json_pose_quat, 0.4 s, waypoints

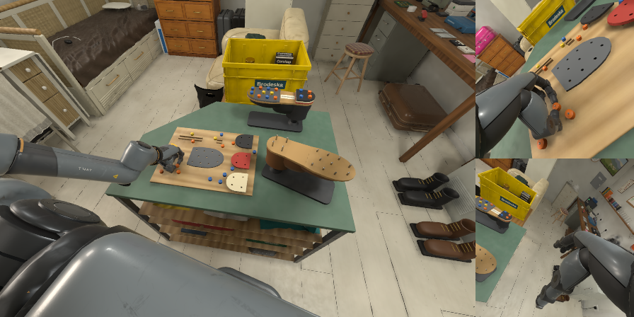R 505 -335 1282, 0 0 -100, 100 0 0, 96, tips 17 -13 122, 29 106 123, 6 107 125, -18 107 121. L 436 419 747, 0 0 -100, -99 -11 0, 3, tips 17 -31 107, 25 -57 109, 6 -44 70, -13 -40 62. Base. Head 21 53. Camera 119 27 1365, 57 22 -79, 36 -93 0
{"right": {"position": [0.505, -0.335, 1.282], "rotation": [0.000, -0.707, -0.707, 0.000], "gripper": 0.096, "thumb": [0.017, -0.013, 0.122], "index": [0.029, 0.106, 0.123], "middle": [0.006, 0.107, 0.125], "ring": [-0.018, 0.107, 0.121]}, "left": {"position": [0.436, 0.419, 0.747], "rotation": [0.003, -0.745, 0.667, 0.000], "gripper": 0.003, "thumb": [0.017, -0.031, 0.107], "index": [0.025, -0.057, 0.109], "middle": [0.006, -0.044, 0.070], "ring": [-0.013, -0.040, 0.062]}, "base": [0.000, 0.000, 0.000], "head": [0.369, 0.918]}

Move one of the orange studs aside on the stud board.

{"left": {"position": [0.429, 0.419, 0.763], "rotation": [0.003, -0.748, 0.664, 0.001], "gripper": 0.000, "thumb": [0.018, -0.033, 0.106], "index": [0.025, -0.054, 0.108], "middle": [0.006, -0.044, 0.069], "ring": [-0.013, -0.041, 0.062]}}
